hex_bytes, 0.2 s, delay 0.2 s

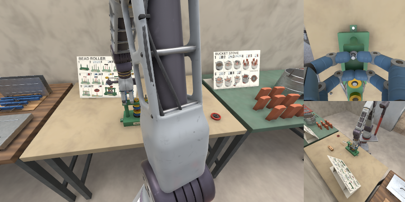R -123 392 515, 1 100 1, -14 0 99, 9, tips 19 -14 131, 18 11 131, -18 6 129, -18 -6 129. Head -56 37. Camera 530, 0 60 80, 100 0 0

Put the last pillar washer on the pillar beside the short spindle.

800800800800800800E928007F480680081480780080D8078007F3807800800
